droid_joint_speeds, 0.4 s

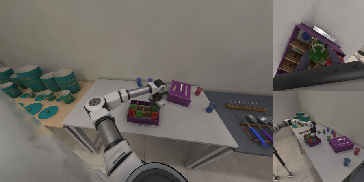R joints -71 87 91 109 93 90 -15, 693 132 72, -1 -1 -100, -40 -92 1, 50. Torso joints 633. Base. Camera 244 41 633, 66 37 -65, 49 -87 0

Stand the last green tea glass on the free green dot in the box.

[0.00, 0.03, -0.03, 0.00, -0.04, 0.02, 0.00, 0.41, 0.000, 0.000, 0.000, 0.000]
